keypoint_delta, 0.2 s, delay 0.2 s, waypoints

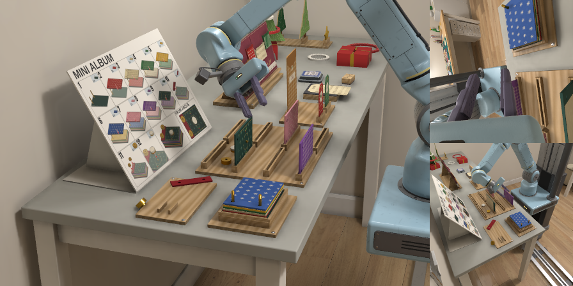R 62 517 1452, 33 59 -74, -70 68 23, 34. Camera 683, -1 38 93, 100 2 0

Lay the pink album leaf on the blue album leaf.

R551483581466547514450521522
